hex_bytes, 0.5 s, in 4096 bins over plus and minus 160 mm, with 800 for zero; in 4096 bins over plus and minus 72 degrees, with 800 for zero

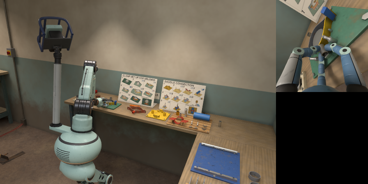R -322 797 1948, 39 41 83, -17 91 -37, 16, tips 0 -13 144, 16 7 145, -15 7 145. Base. Camera 1685, 1 32 95, 100 -3 0

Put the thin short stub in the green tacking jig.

7FA81D811800800800FE78007F980D8207FE8127E880C80E800800800
